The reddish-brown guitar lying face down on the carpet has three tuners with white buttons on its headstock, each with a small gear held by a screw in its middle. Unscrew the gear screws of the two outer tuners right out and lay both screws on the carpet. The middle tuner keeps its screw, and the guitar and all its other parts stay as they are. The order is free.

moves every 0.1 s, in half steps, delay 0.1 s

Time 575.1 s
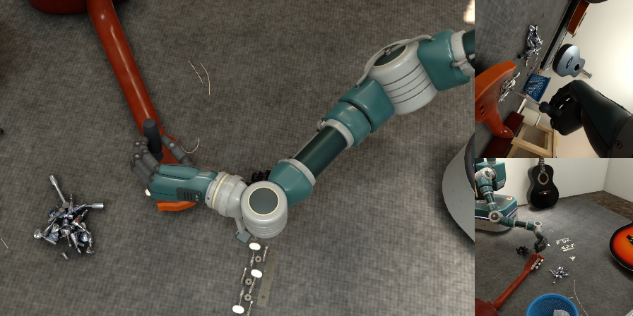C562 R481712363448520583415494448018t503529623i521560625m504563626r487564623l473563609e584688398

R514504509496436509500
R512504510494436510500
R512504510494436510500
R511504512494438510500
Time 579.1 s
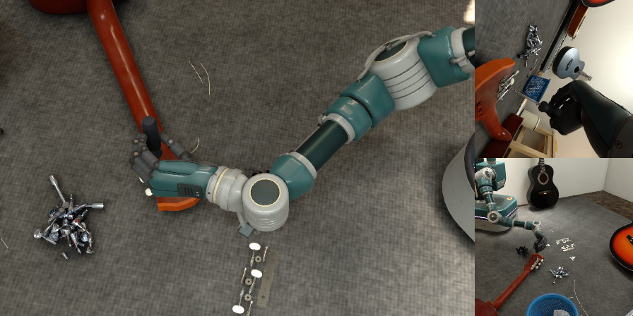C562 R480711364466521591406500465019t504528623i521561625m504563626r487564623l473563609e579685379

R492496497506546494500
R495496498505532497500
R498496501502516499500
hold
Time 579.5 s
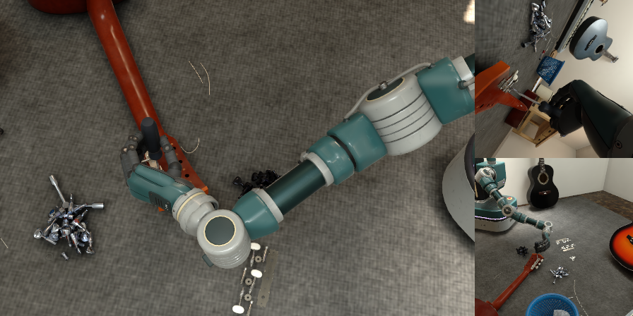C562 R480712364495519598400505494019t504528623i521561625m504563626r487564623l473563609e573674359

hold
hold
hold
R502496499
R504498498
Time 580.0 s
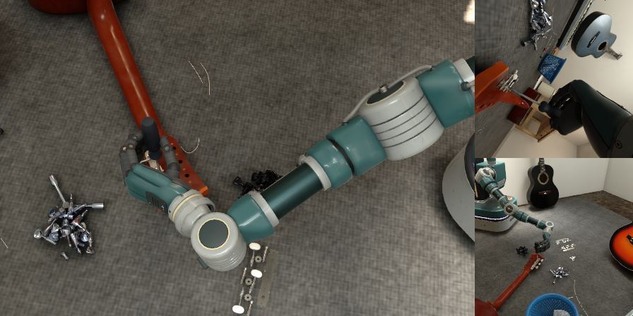C562 R480711364496520598400505495019t504528623i521561625m504563626r487564623l473563609e573674359

hold
R502500499
R502500499
R502500499
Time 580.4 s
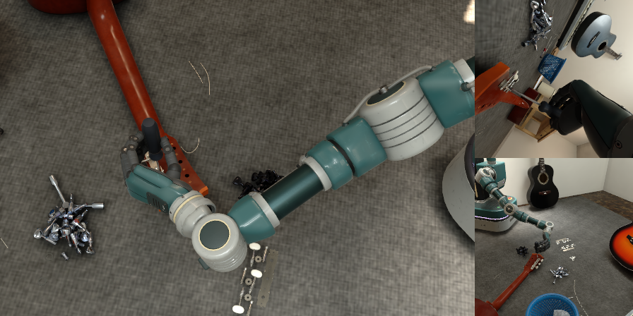C562 R480712363496520598400505495019t504528623i521561625m504563626r487564623l473563609e573675359

R502500499
R502502499t504521494m500492497
R502502499501500502500
R502504499
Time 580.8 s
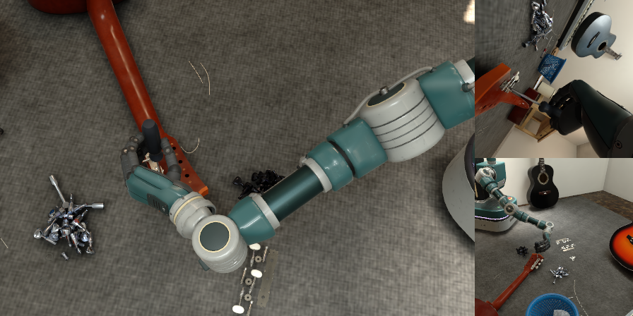C562 R480712363496519598400504495019t503528623i521561625m503563626r487564623l473563609e573674358

hold
hold
R503502501498498501500
R504502500498492501500
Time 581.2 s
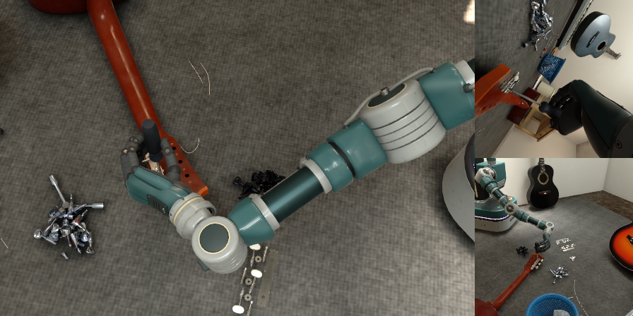C562 R480712363495519598400503494018t503528623i521560625m503563626r487564623l473563609e573674358

R506504499498484501500
R507504501497478504500
R510504502497468504500
R513504502497460506500e533546605
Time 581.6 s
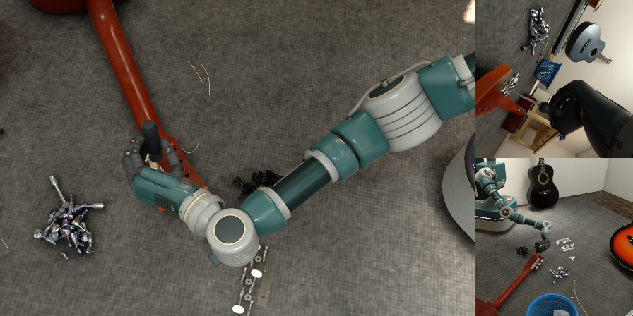C562 R480712363479520596402500479018t502529623i521560625m503563626r487564623l473563609e578683371

R514504504496448509500t507521494i500489496r501497500
R514504506496442509500
R517504507496438509500
R517506507496436509500
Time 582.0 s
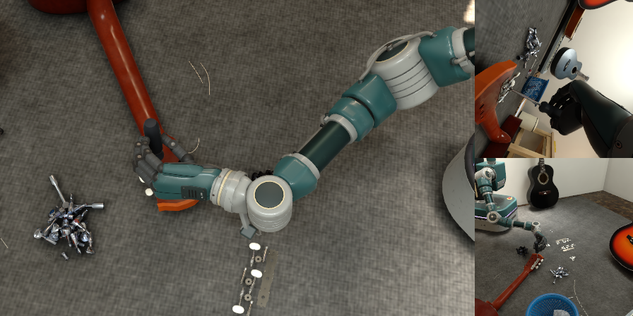C562 R481712363443520580418493443018t503528623i521560625m503563626r487564623l473563609e585688398

R515506508496436509500r500496499
R514506509494438510500
R513506511494438510500
R511504512496436509500
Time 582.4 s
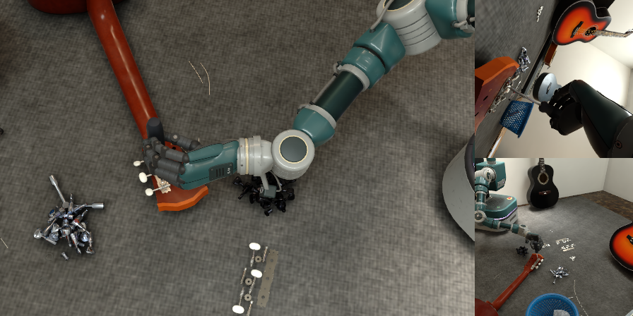C562 R483712364410515541456484411019t503528623i522561625m503563626r487564623l473563609e590681421

R508504511496440509500
R507504510497448506500
R506504511497450506500
R506504511497450508500
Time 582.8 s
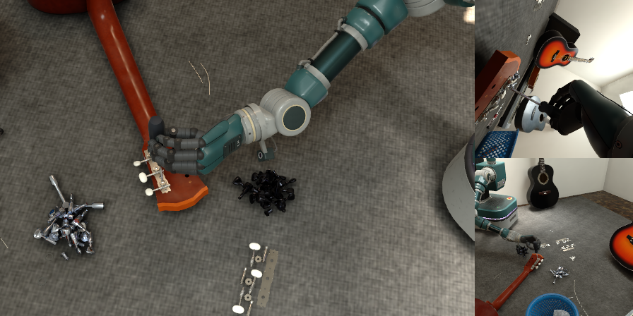C562 R483712364401511510488480403019t504528623i522560625m503563626r487564623l473563609e589671431

R504504512497448508500
R502504512497444508500
R501504515497440508500
R502504512497442506500
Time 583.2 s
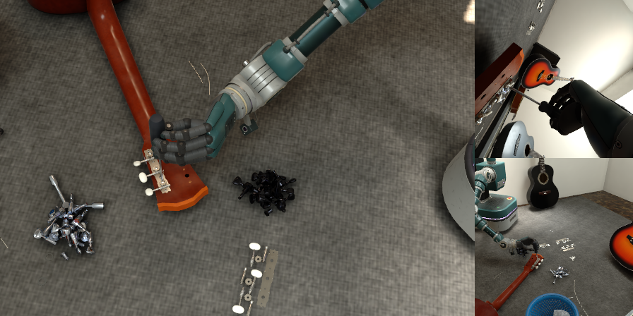C562 R484712366404504472527478406019t504528623i522561625m503563626r487564623l473563609e581663429

R503504510498450505500
R501504506498462505500
R502502504499474503500
R502502499500486500500
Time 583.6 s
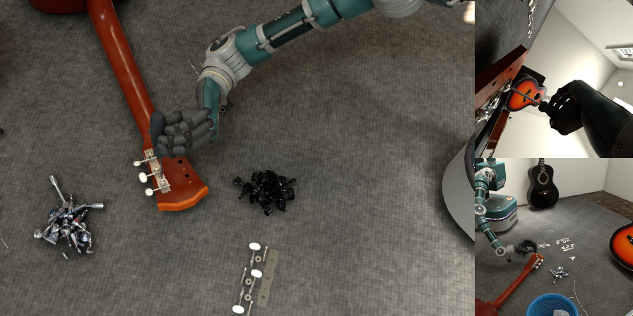C562 R484713366416499446553478418019t504528623i522561625m503563626r487563623l473563609e575667418

hold
hold
R504502500
hold
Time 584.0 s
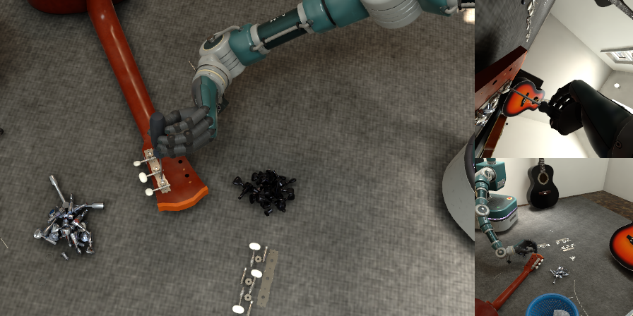C562 R484713366417499444554478419019t504528623i522561625m503563626r487564623l473563609e575667416

hold
R502496499503498501500
R502490499503502501500
R501488497504516498500
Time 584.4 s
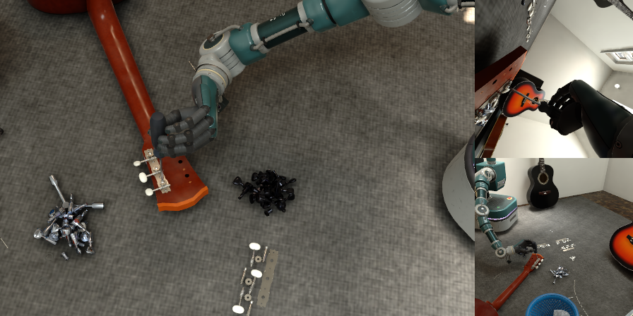C562 R484712366417500445554479419019t504528623i522561625m503563626r487564623l473563609e575666417

R502488495503532496500
R502490490503548494500e534470568
R502492487504560491500
R504496486505562488500
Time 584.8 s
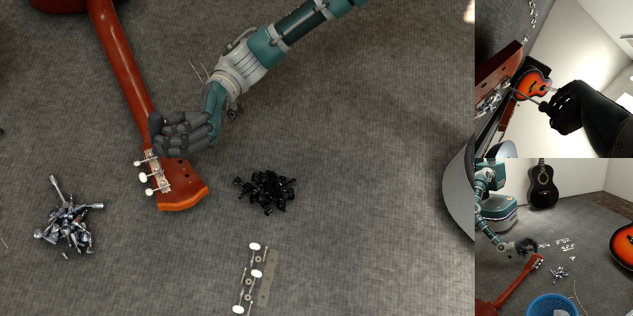C562 R483710366404505474525479405019t504528623i522560625m503563626r487564623l473563609e581661431

R504500486506554490500
R502500490504546491500
R500498491503544494500e540564486
R500496491503542494500
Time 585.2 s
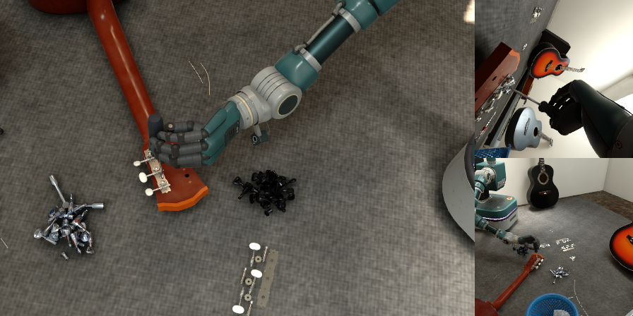C562 R483711365401512509489482402019t504528623i522560625m503563626r487564623l473563609e590671432

R497496490503542494500
R498498492503544494500
R497498490505544493500
R493498490506556490500
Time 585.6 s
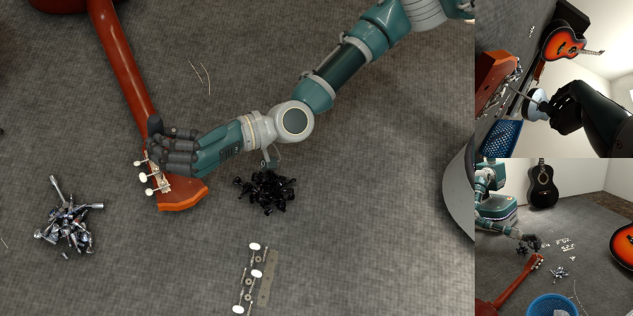C562 R483710364409516538459485410019t504528623i522560625m503563626r487564623l473563609e593681424

R489498488507570487500
R488500486508580485500
R487498489508584485500
R488496490507578487500
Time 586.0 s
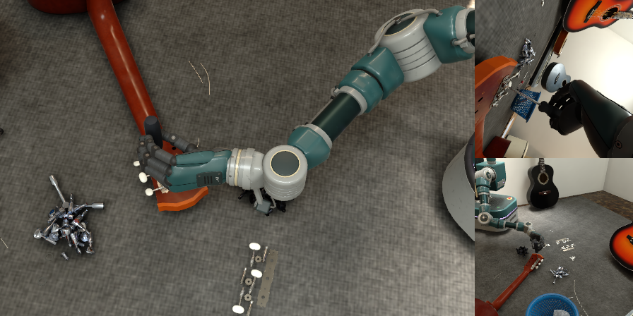C562 R481711364444521580417495444019t504528623i522560625m503563626r487564623l473563609e586690396

R489494492506568490500
R488494495507560492500
R489496497505550493500
R493498499504540495500
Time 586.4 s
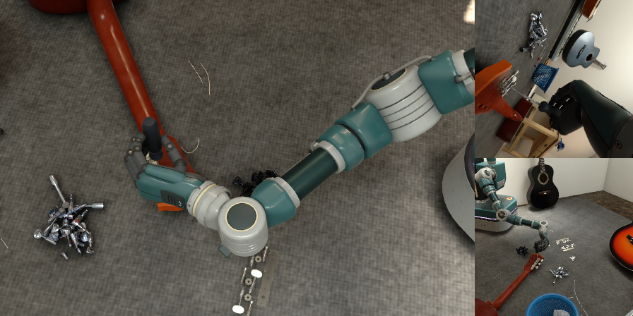C562 R480711363485521597401503484019t504528623i522560625m503563626r487564623l473563609e577682367

R496498502504524498500
hold
hold
hold
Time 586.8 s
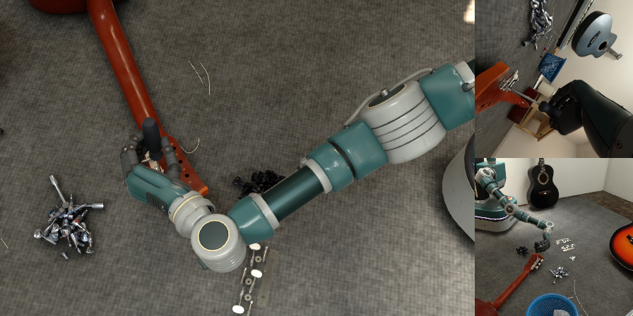C562 R480711364496519598400505495019t504528623i522560625m503563626r487564623l473563609e574675358

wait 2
R502498499
R502500499
R502502499
R502502499
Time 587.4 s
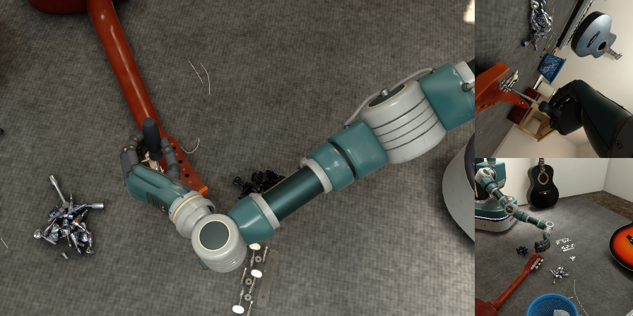C562 R480712363496519598400505495019t504528623i522560625m503563626r487564623l473563609e574675358

R502502499
R502504499
hold
R504504500
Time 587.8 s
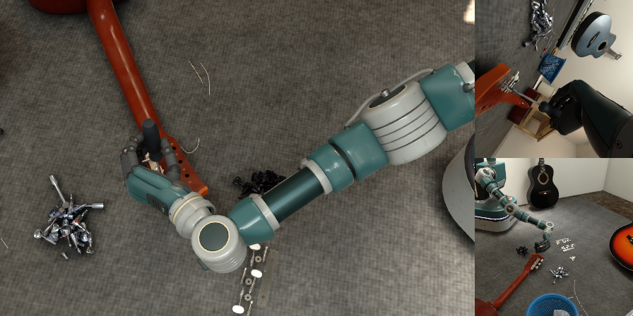C562 R480712363496519598400504495019t503528623i522560625m503563626r487564623l473563609e574674357

hold
R503504501
hold
R503504501498500501500
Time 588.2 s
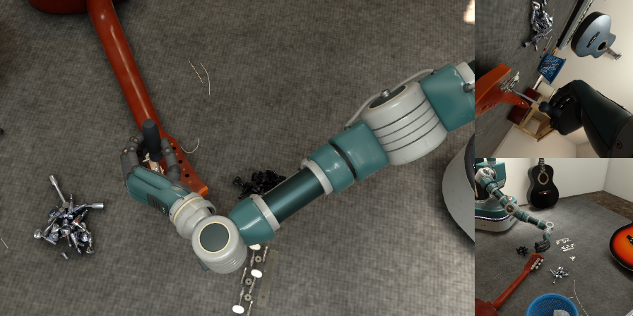C562 R480712363496519598400504495019t503528623i522560625m503563626r487564623l473563609e574674357

hold
hold
R504504500500498500500
R504504500500492500500
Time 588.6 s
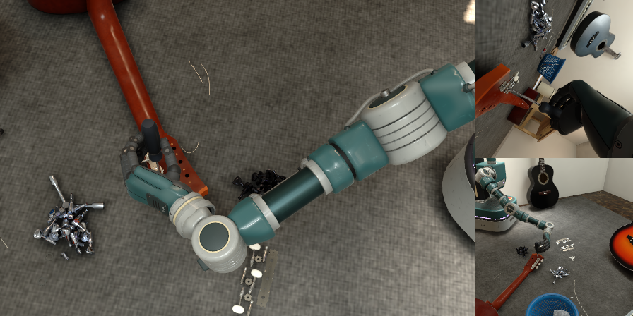C562 R480712363495519598400503494018t503528623i522560625m503563626r487564623l473563609e574675358

R507504501498486501500
R509504500497478504500
R510506502496468505500
R513506502497458506500e538550602
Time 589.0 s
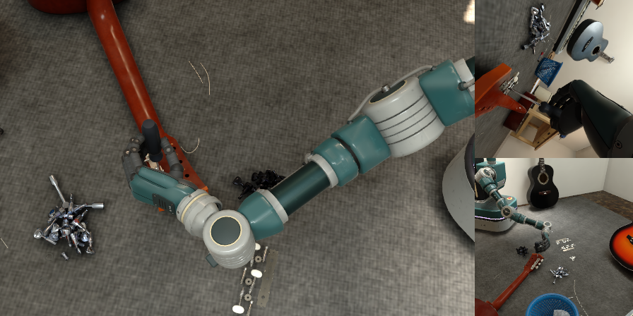C562 R480712363483520596402501482018t503528623i522560625m503563626r487564623l473563609e579684370

R514506506497450508500e539542622
R514506506496442509500e540528632
R514506506496438509500
R515506508496436509500m501492497r501495499
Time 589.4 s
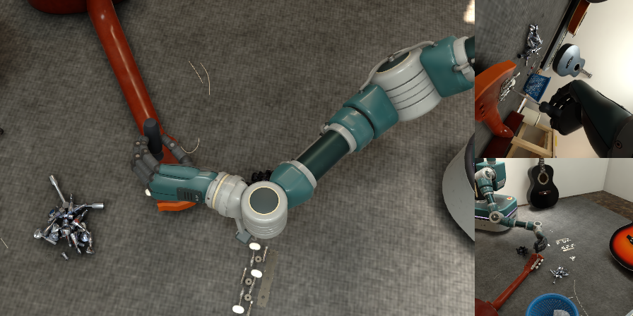C562 R481712363443520580418493443018t503528623i522560625m503563626r487564623l473563609e587690396

R515506508496436509500
R515506510494436510500
R511506512494438510500
R509506513496438509500
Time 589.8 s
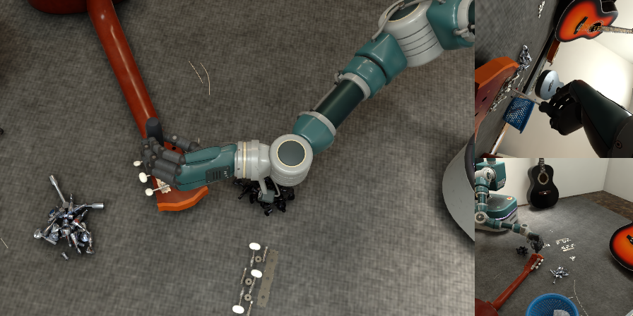C562 R482712364415517551447486416019t504528623i522560625m504563626r487564624l473563609e592683420

R509506509497444508500
R507506510497450506500
R505506509497454506500e476442535
R504506512497452506500e455424526
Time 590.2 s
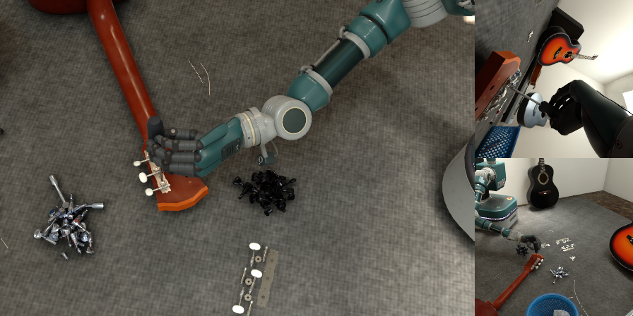C562 R483712364402512515483481403019t504528623i522560625m504563626r488563624l473563609e591674430

R504506512497448508500e449428511
R503504514497444508500
R503504514497440508500
R502506512497442508500
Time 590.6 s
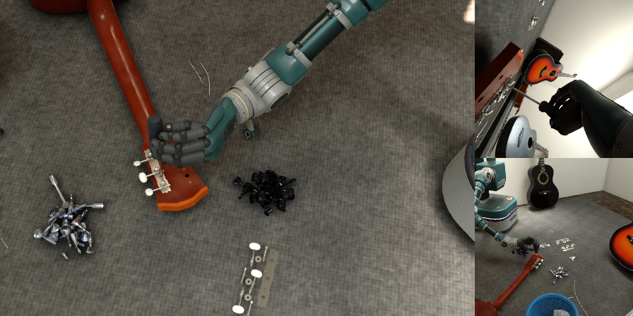C562 R483712365402505479519478404019t504528623i522561625m504563626r488563624l473563609e581663429

R500506509498448505500
R501504506500460504500
R502504504499470503500
R503504501501482502500
